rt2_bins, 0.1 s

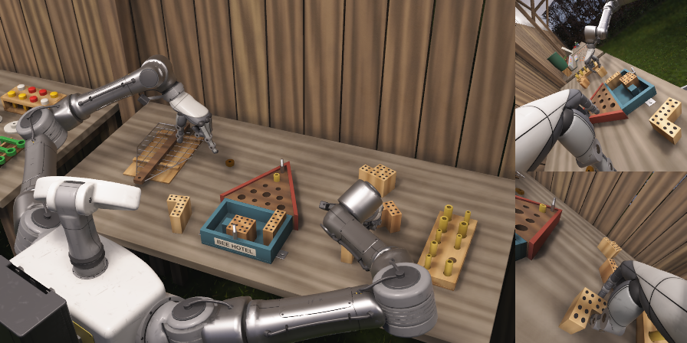R 665 -258 63, 0 1 -100, 96 27 0, 19, tips 14 26 134, 17 74 136, 7 47 80, -10 43 71. L 620 252 172, 0 0 -100, -21 98 0, 70, tips 9 8 134, 16 -110 135, 7 -47 80, -11 -43 71. Base. Camera -431 -839 1188, 62 51 -60, 61 -79 -4

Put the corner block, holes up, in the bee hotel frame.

0 128 128 128 128 128 128 225 128 130 128 128 126 128 128 128 128 128 128 128 128 128 128 128 128 128 82 128 128 128 128 128 128 128 128 128 128 128 128 128 128 128
